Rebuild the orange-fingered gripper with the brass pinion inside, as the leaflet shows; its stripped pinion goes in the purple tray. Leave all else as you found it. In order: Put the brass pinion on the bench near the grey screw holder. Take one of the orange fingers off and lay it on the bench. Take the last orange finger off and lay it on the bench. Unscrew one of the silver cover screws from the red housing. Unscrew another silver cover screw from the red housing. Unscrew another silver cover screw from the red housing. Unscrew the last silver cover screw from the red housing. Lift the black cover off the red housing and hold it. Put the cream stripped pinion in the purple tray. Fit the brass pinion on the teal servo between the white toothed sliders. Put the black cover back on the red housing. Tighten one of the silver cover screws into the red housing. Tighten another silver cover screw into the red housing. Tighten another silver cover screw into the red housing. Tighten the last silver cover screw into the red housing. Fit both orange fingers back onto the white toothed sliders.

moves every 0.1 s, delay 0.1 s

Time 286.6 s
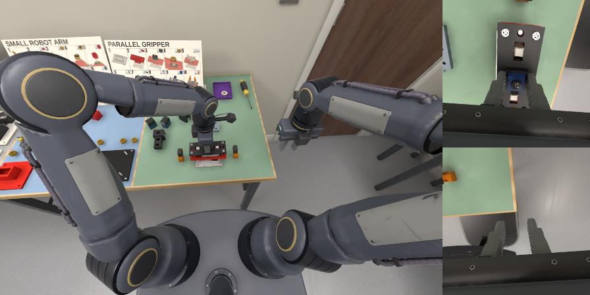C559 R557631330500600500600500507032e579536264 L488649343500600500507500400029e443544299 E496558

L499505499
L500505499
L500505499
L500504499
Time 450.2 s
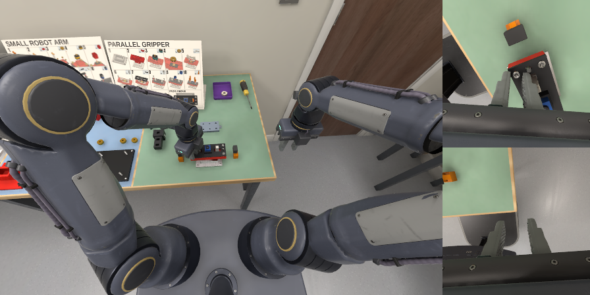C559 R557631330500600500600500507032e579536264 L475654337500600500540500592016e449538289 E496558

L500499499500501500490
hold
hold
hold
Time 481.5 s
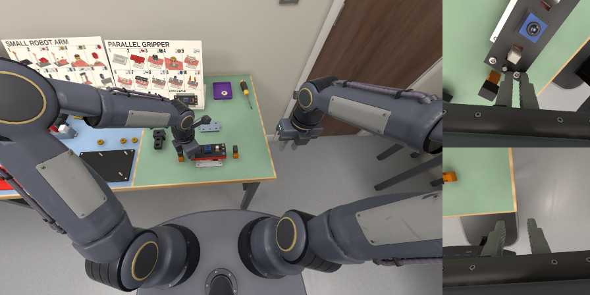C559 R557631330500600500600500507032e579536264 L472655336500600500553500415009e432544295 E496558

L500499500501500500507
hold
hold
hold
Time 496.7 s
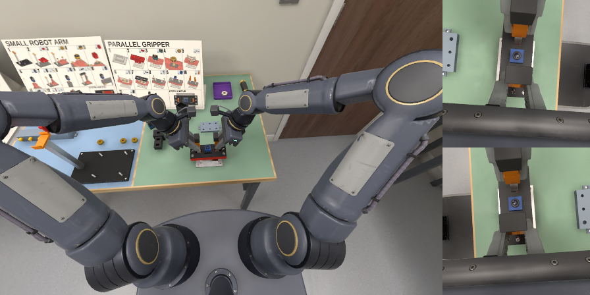C558 R497642347453588496492500600021e576545309 L479641345547588503507500400021e414544292 E496558

hold
hold
R500501499 L500501499
R500502499 L501503499
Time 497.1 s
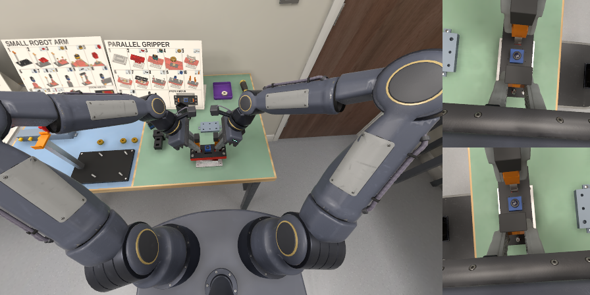C558 R497642347453588496493500600021e576545309 L479641345547588503507500400021e414544292 E496558

R500503499 L501504499
R500503499 L501503499
R500503499 L501502499
R500502499 L501502499
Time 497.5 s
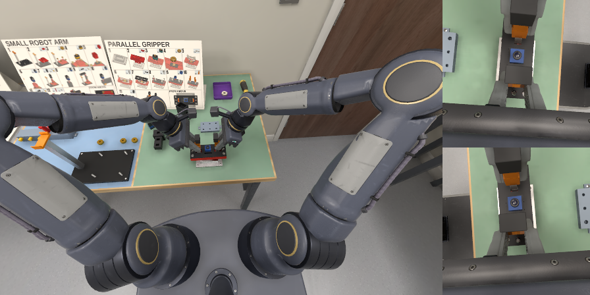C558 R497643347453588496493500600021e576546310 L480643345547588503507500400021e414544293 E496558

R500502499 L500503499
R500503499 L500503499
R500503499 L500503499
R500503499 L500503499
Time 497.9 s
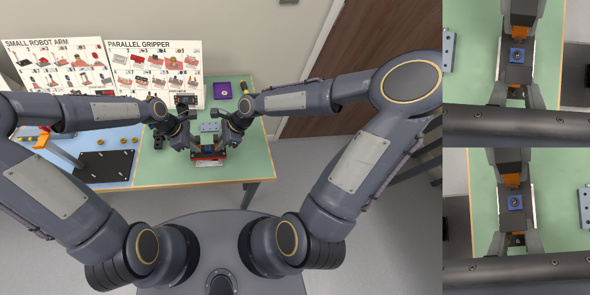C558 R497645346453588496493500600021e576546311 L480645345547588503507500400021e414545294 E496558

R501504499 L500504499
R501504499 L500504500
R500503500 L500503500
hold
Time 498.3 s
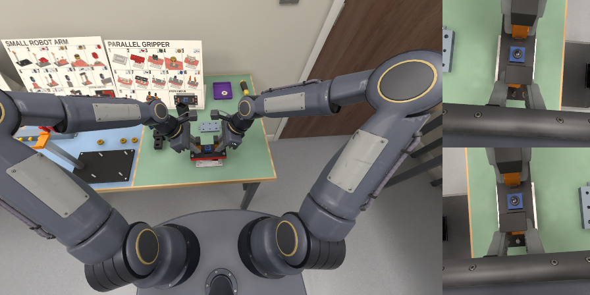C558 R497646346453588496493500600021e575547312 L480646345547588503507500400021e414546295 E496558

hold
hold
R501502499 L500502499
R501506499 L499506499
R501507499 L499507499
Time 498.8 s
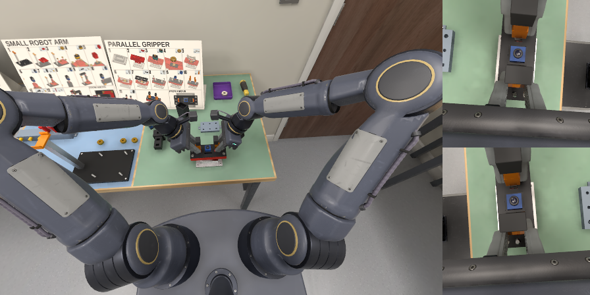C558 R497647347453588496493500600021e575547312 L480647345547588503507500400021e414546295 E496558

R501505499 L499505499
R501507499 L499507499
R501508499 L500509499
R501508499
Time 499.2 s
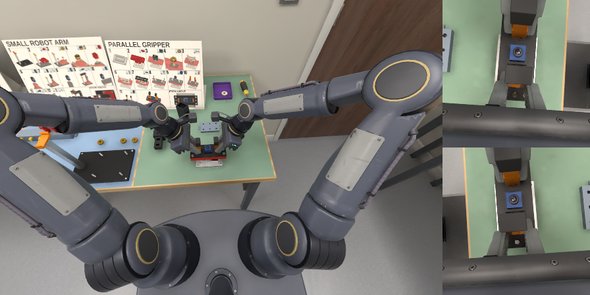C559 R498652344453588497493500600021e576552311 L480652343548588504507500400021e413550294 E496558

R501507499
R501505499 L499506499
R501502499 L499503499
R501499499 L499500499
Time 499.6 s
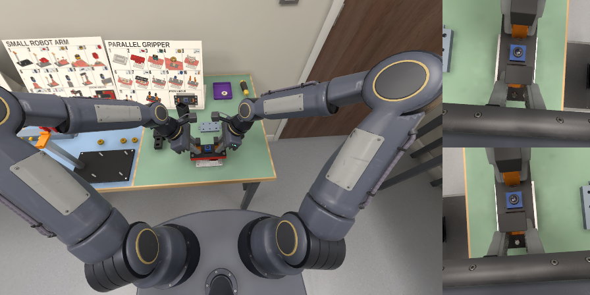C559 R498652344453588497493500600021e576552311 L480652343548588503507500400021e413551295 E496558

R501496499 L499497499
hold
hold
hold
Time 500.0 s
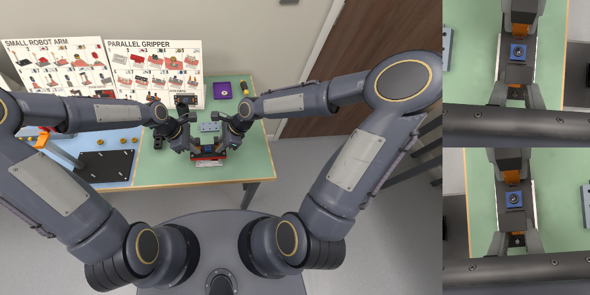C558 R498648346454589496493500600021e575548313 L479648345547588503507500400021e414546296 E496558

R500499499
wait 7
R500499499500500500539 L500498499500500500539
hold
hold
hold
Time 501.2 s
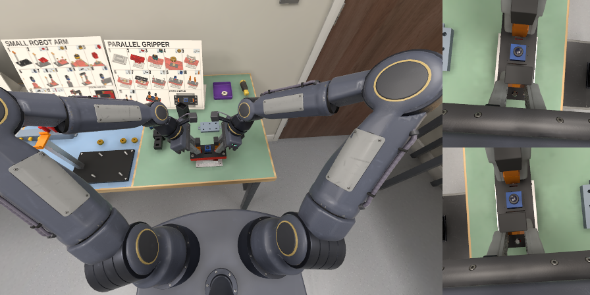C558 R498648346454589496493500600022e575548313 L479648345547588503507500400028e414546296 E496558

L500499499
hold
hold
hold
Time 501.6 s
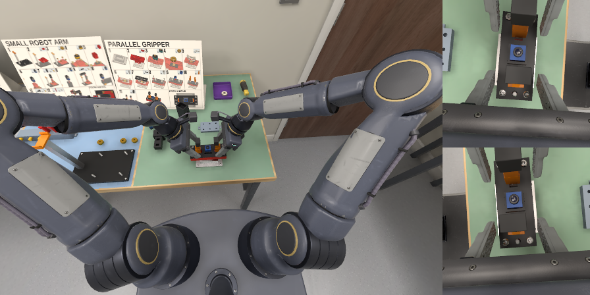C558 R498648347454588496493500600060e575548313 L479647345547588503507500400060e414546296 E496558

R502497499 L499497499
R507486499 L494487498
R512474500 L488477498
R516467500 L483469497
R519467500500500499500 L481468497500500501500
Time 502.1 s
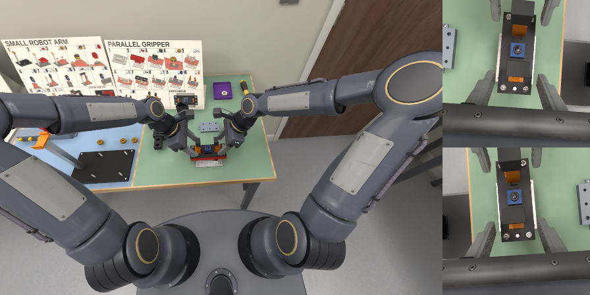C558 R500643346454588497493500600060e578545308 L477642345547588504507500400060e413544291 E496558

R524471498501500496500 L477471494500500505500
R530477495501499491500 L471476491499500509500
R540480491501499485500 L462480486499500515500
R546483489501500481500 L455484482498500519500
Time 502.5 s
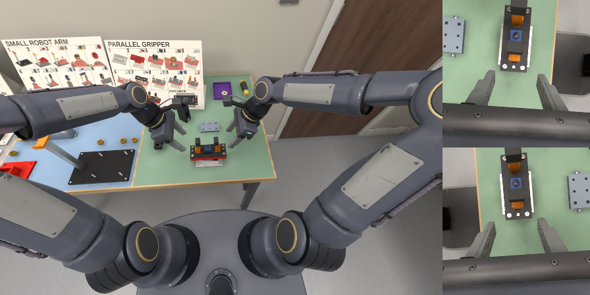C558 R510630346459591497492499600060e580540296 L467630343541591503507500400060e414538278 E496558

R551484487501500478500 L452484480498500522500
R549485488501500478500 L454485481498500521500
R540488490501500482500 L462488485499500517500
R528491493501500487500 L473491489499500513500
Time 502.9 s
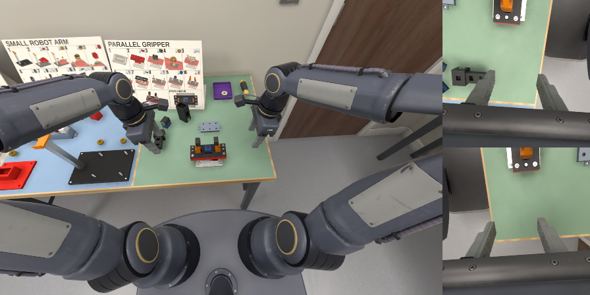C559 R531627338487599499493500600060e580538280 L447627332513599501507500400060e418538263 E496558

R517495496 L484495493499500508500
R507498497500500497500 L494498496
L498499498500500501500
R500499499 L500499499500500501500
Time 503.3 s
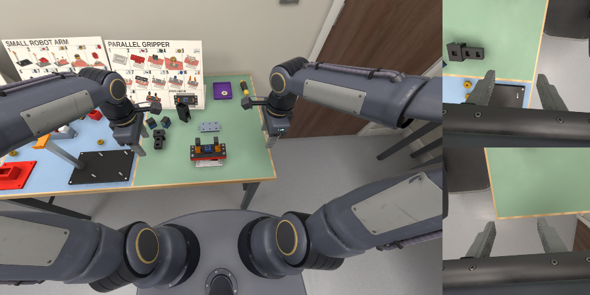C559 R539624337499600500493500600060e579537276 L440625330501600500507500400060e419537260 E496558

hold
hold
hold
hold
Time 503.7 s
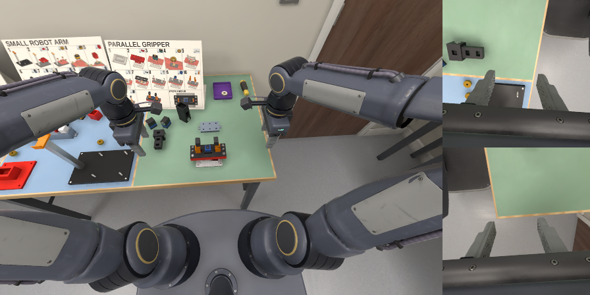C559 R539624337500600500493500600060e579537276 L439625330500600500507500400060e419537260 E496558

hold
hold
hold
hold
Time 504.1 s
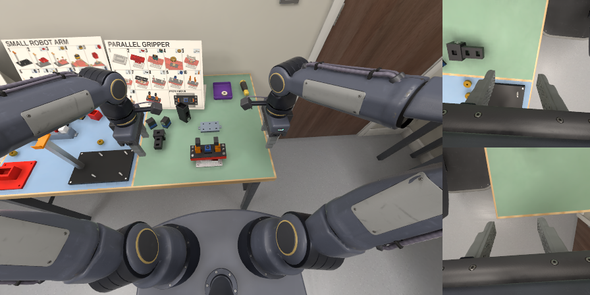C559 R539624337500600500493500600060e579537276 L440624330500600500507500400060e419537260 E496558

hold
hold
hold
hold
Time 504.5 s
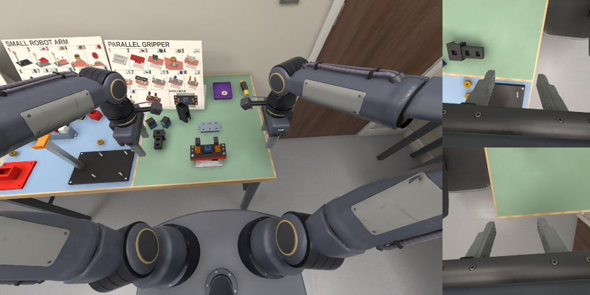C559 R539624337500600500493500600060e579537276 L440624330500600500507500400060e419537260 E496558

done
